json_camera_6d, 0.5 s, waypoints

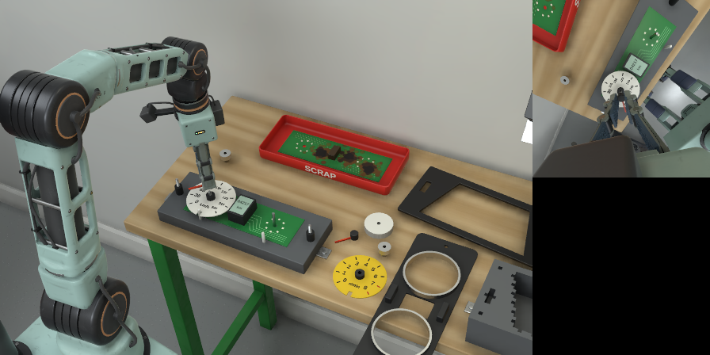R -115 -3 1556, 9 71 70, 27 66 -70, 15. Base. Camera 1163, -9 -70 -70
{"arm": {"position": [-0.115, -0.003, 1.556], "rotation": [0.958, -0.255, 0.130, 0.270, 0.659, -0.702], "gripper": 0.015}, "base": [0.000, 0.000, 0.000]}

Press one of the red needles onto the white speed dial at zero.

{"arm": {"position": [-0.116, 0.004, 1.565], "rotation": [0.955, -0.263, 0.139, 0.283, 0.653, -0.702], "gripper": 0.006}, "base": [0.000, 0.000, 0.000]}
